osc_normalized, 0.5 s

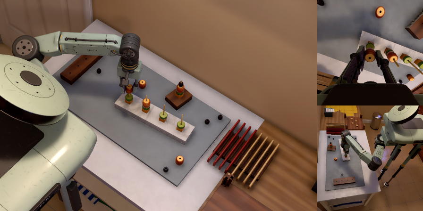R 598 14 136, 0 0 -100, 44 -90 0, 29. Base. Camera -278 -679 1649, 48 30 -82, 60 -80 6

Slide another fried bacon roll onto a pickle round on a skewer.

[0.003, 0.001, -0.189, -0.005, -0.004, -0.001, 0.33, 0.000, 0.000, 0.000]
